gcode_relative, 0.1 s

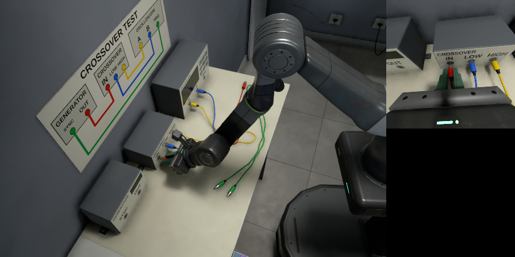R 735 -35 47, 73 -24 -64, -32 -95 0, 12. Camera 522 497 938, 12 -59 -80, -99 -8 -9

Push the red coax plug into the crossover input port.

G91 G1 X4.0 Y-1.0 Z-0.2 A0.0 B0.0 C0.0 S0.0
